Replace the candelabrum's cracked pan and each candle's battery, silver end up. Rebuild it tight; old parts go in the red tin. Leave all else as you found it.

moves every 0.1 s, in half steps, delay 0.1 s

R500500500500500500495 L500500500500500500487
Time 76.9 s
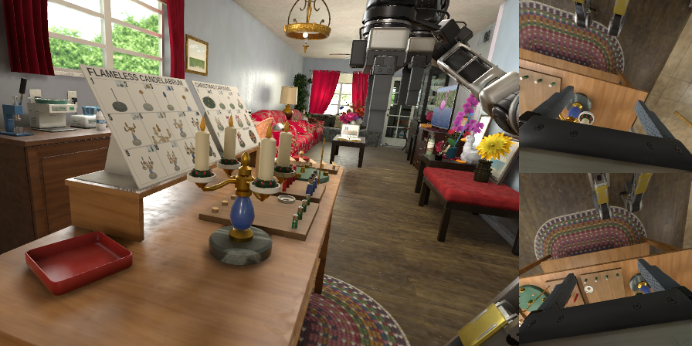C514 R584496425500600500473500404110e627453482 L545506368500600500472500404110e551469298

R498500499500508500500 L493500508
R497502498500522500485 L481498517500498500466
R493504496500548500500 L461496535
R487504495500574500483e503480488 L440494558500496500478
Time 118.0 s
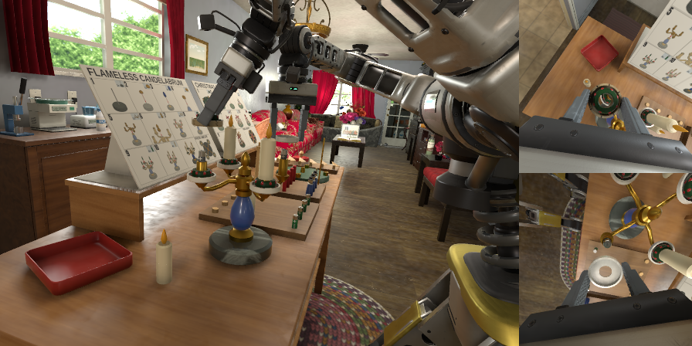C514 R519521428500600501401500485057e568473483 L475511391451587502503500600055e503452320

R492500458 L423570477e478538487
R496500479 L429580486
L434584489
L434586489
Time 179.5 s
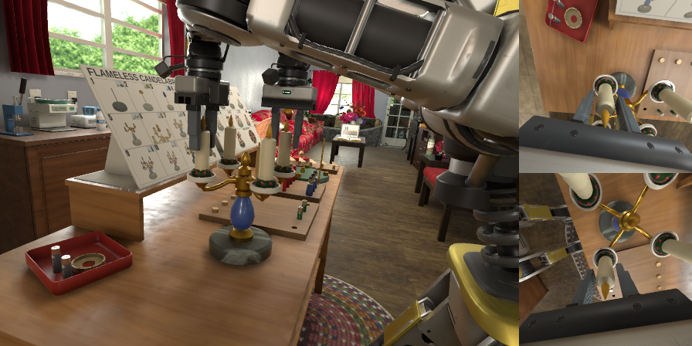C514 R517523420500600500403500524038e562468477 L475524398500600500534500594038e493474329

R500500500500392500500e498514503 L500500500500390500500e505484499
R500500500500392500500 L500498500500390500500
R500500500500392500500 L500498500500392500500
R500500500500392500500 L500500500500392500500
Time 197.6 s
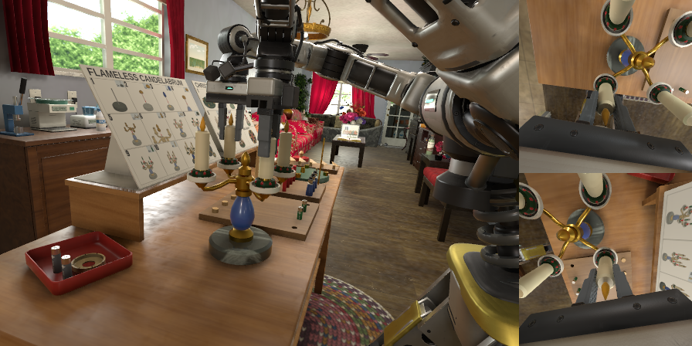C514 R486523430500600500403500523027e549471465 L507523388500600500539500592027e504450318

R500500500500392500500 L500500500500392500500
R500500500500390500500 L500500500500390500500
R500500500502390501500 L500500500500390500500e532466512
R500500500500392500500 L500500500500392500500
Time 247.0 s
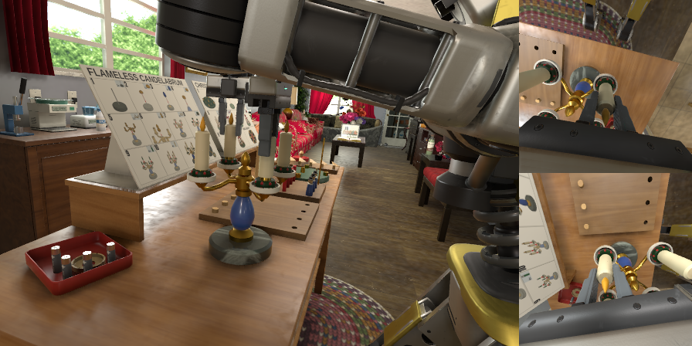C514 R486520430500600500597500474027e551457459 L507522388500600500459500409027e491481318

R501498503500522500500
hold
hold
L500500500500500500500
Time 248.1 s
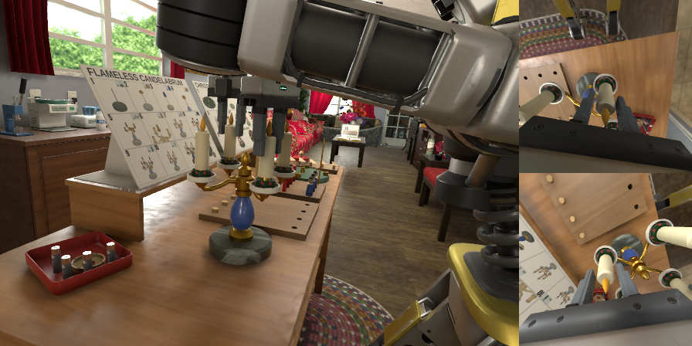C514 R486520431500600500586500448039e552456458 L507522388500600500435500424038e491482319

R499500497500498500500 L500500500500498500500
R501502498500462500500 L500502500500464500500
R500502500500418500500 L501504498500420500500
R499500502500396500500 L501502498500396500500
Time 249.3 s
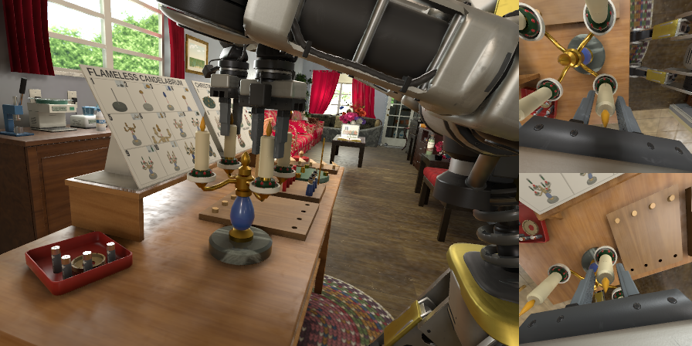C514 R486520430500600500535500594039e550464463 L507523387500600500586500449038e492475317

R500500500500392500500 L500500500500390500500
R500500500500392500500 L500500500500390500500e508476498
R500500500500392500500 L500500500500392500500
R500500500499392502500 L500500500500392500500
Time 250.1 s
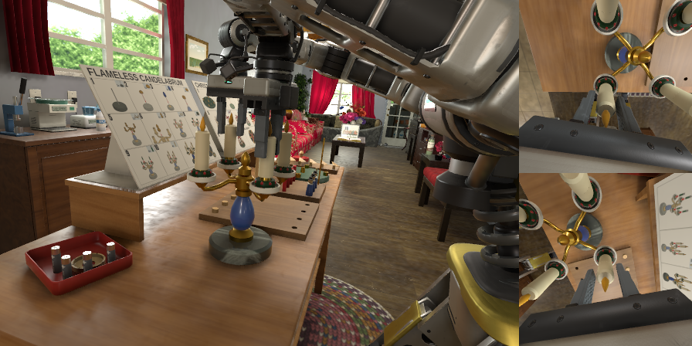C514 R486520430500600500403500526039e549470465 L507523387500600500543500590038e495466316

R500500500500392500500 L500500500502390501500e513472498
R500500500502390501500 L500500500500392500500
R500500500502390501500 L500498500500392500500
R500500500500392500500 L500498500500392500500
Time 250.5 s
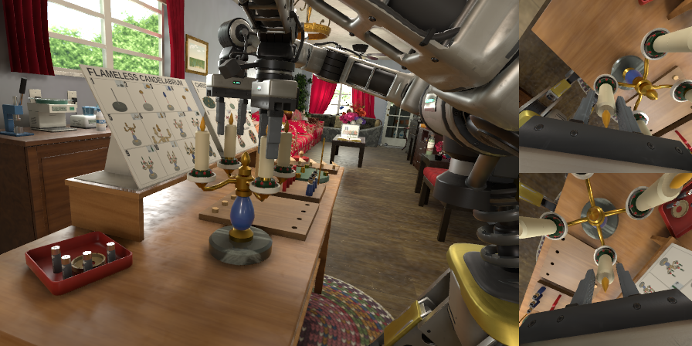C514 R486520430500600500416500446039e548473466 L507523387500600500462500592038e497461316

R500500500500396500500 L500500500500394500500
R500500500500428500500e500500500 L500500500500428500500
R500500500500472500500 L500500500500472500500
hold
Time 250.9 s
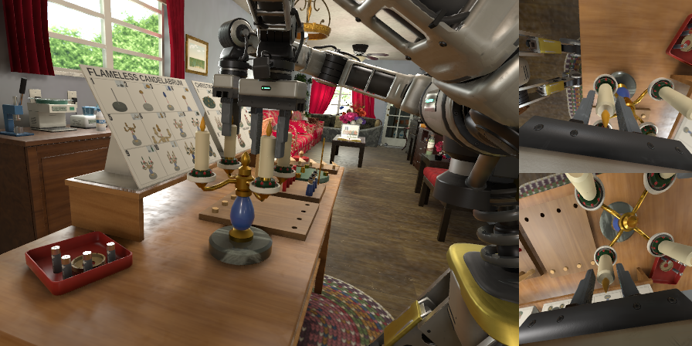C514 R486520430500600500472500404039e548475466 L507523388500600500410500544038e500456317

R500500500500500500462 L500500500500502500462
hold
L500500500500500500500
hold
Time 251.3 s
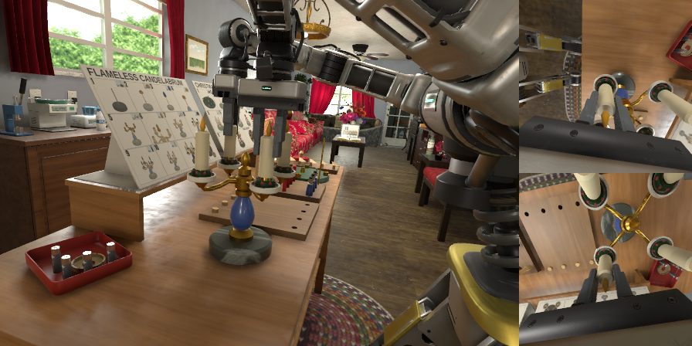C514 R486520430500600500474500403027e548474466 L507523387500600500410500543027e500456317

R500500500500504500500 L500500500500504500500
R500500500500538500500 L500500500500538500500
R500500500500580500500 L500500500500580500500
R500500500500602500500 L500500500500602500500
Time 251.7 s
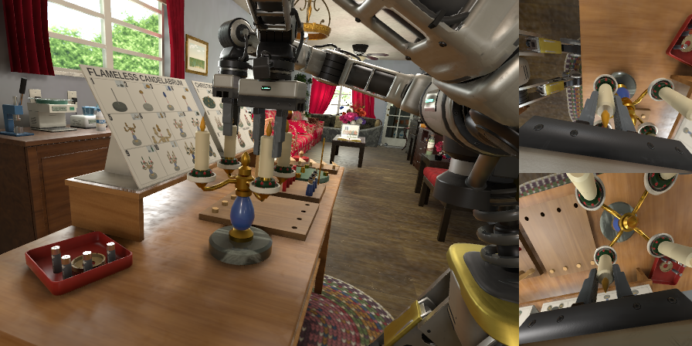C514 R486520430500600500463500407027e548474466 L507523387500600500415500553027e499457317

R500500500500608500500 L500500500500608500500e489520498
R500500500500610500500 L501500498500610500500
R500500500500610500500 L501500498500610500500
R500500500500608500500e504486498 L501500498500608500500
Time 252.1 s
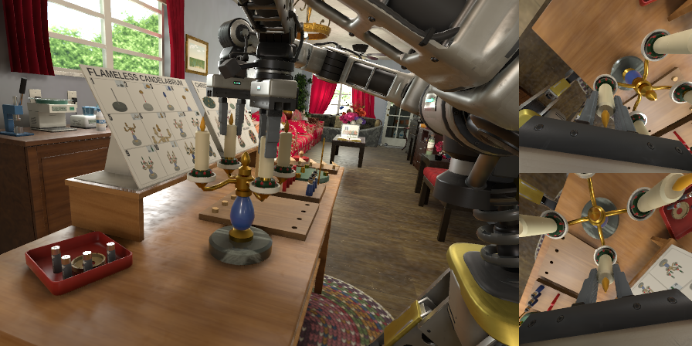C514 R486520430500600500407500463027e548472466 L507523388500600500480500598027e497462316

R500500500500608500500 L501500498500608500500
R500500500500610500500 L501500498500608500500
R500500500500610500500 L501500498498608499500
R500500500500608500500e505484496 L501500498498610499500
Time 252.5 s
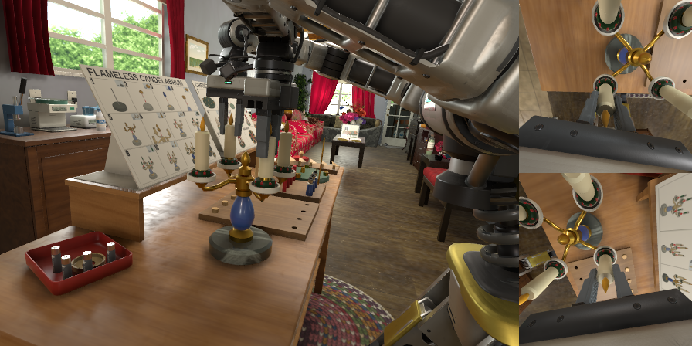C514 R486520430500600500410500544027e549470465 L507523388500600500558500581027e494468316

R500500500500608500500 L501500498500610500500
R500500500500608500500 L501500498500608500500e496514500
R500500500499610502500 L499500497497608501500
R500500500499610502500 L499500497499610502500
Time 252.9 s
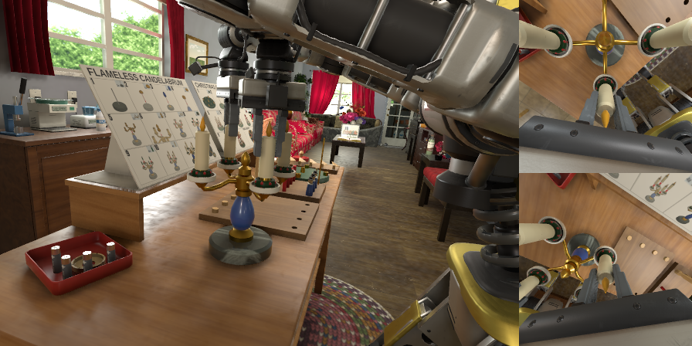C514 R486520430500600500462500592027e549467464 L507523388500600500598500521027e493472317

R500500500500608500500 L499500497500608500500
R500500500500608500500e504484493 L499500497499608502500
R500500500500608500500 L499500497499610502500
R500500500500608500500 L499500497499610502500
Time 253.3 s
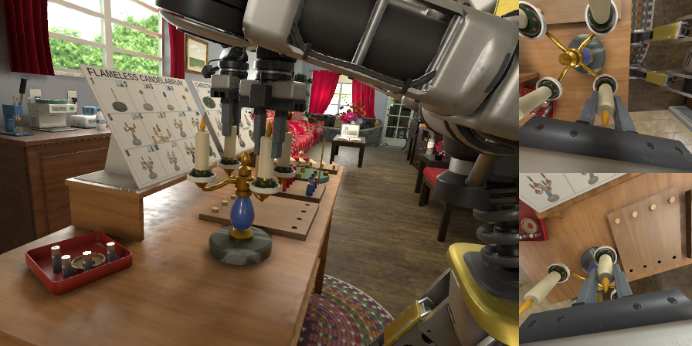C514 R486520430500600500542500591027e550464463 L507523388500600500582500443027e492476317

R500500500500610500500 L499500497499608502500e499506502
R500500500500610500500 L499500497499608502500
R500500500500608500500e505478487 L498500499499608502500
R500500500500608500500 L498500499499608502500
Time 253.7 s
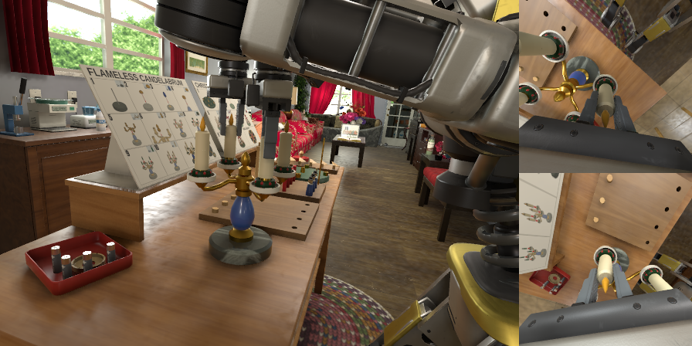C514 R486520430500600500598500519027e551461461 L507523388500600500502500400027e491479318

R500500500500606500500 L498500499499606502500
R500500500500572500500 L498500499499572502500
R500500500500528500500 L498500499500528500500
hold
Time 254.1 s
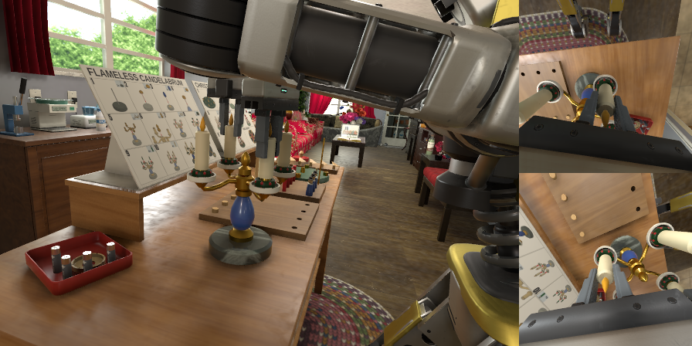C514 R486520430500600500587500450027e552457458 L507523387500600500436500423027e491483319

hold
R500500500500500500512 L498500499499500502511
hold
R500500500500496500500 L500500500500496500500
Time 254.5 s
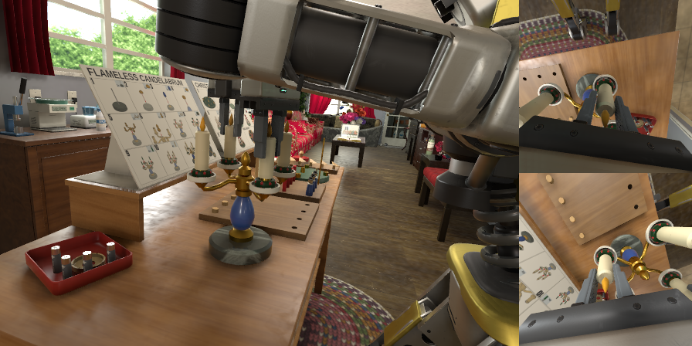C514 R486520430500600500585500448027e552457458 L507523387500600500434500425031e491483319

R500500500500462500500 L502500501500462500500
R500500500500418500500 L502500501502418501500
R500500500500396500500 L500500500502396501500
R500500500500392500500 L500500500500392500500e503480495
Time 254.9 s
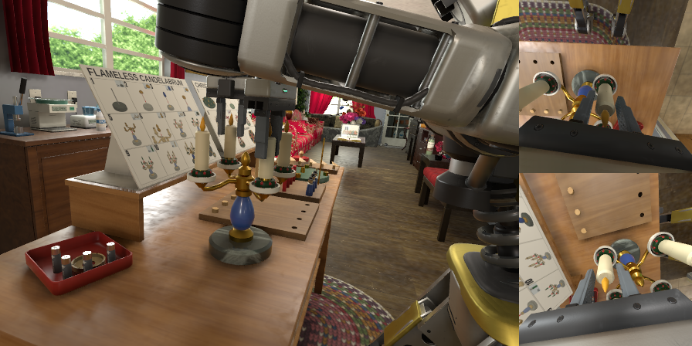C514 R486520430500600500597500477039e551458460 L507523387499600500460500408038e491482318

R500500500500392500500 L500500500501392498500
R499500502499392502500 L500498500500392500500
R500500500499392502500 L500500500500392500500
R500500500500390500500e498510503 L502500501502392501500
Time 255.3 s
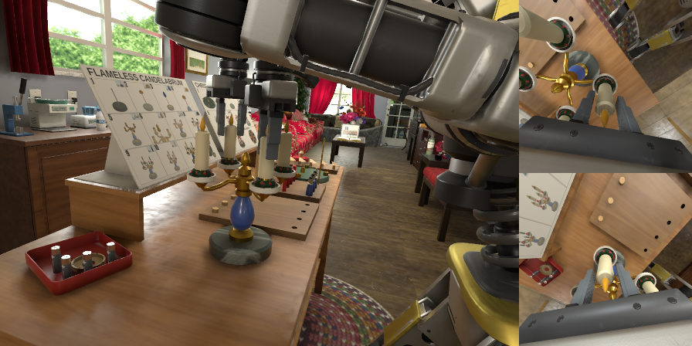C514 R486520430500600500588500547039e550462462 L507523387500600500531500405038e491478318

R500500500502390501500 L500500500500390500500
R499500497502392501500 L500498500500390500500e505480496
R500500500500392500500 L500500500500392500500
R500500500500392500500 L500500500502392501500
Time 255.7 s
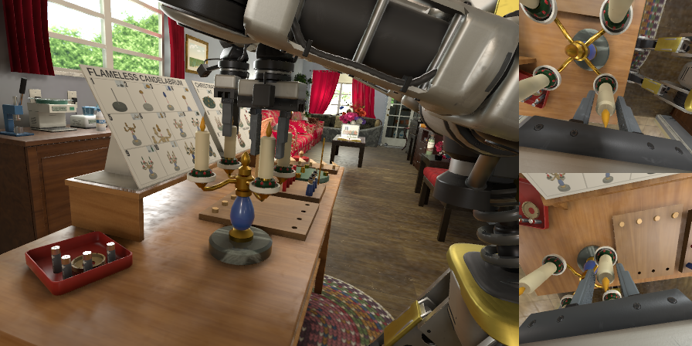C514 R486520430500600500515500599039e550465463 L507523387500600499595500469038e492474317

R500500500500392500500 L500500500502392501500e508476495
R500500500500392500500 L500500500500392500500
R499500502500392500500 L500500500500390500500
R499502502500390500500 L500500500500390500500
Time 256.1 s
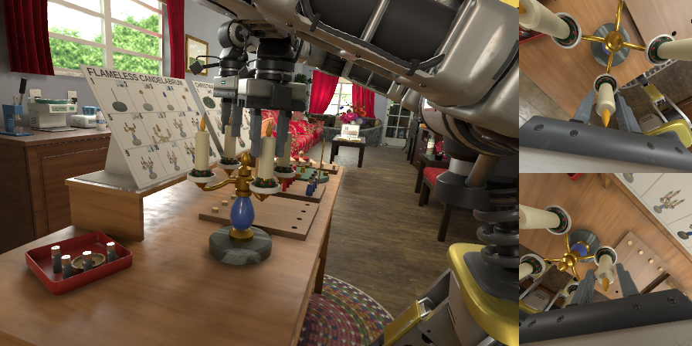C514 R486520430500600500445500584039e549469465 L507523387499600500592501539038e494470317

R500500500500390500500 L500500500500392500500
R501500498500392500500e499506502 L500500500500392500500
R501500498500392500500 L500500500502392501500
R500500500500390500500 L500500500502392501500e513472498
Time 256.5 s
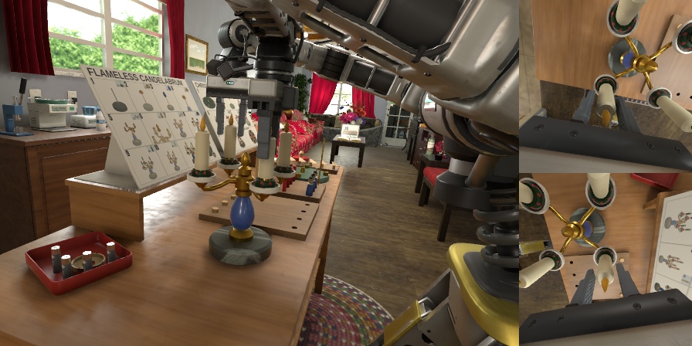C514 R486520430500600500400500506039e549471465 L507523387500600499523501597038e495466316

R500500500500390500500 L500500500500390500500
R500500500500392500500 L500498500500390500500
R500500500500392500500 L500498500500392500500
R500500500500394500500 L500500500500396500500
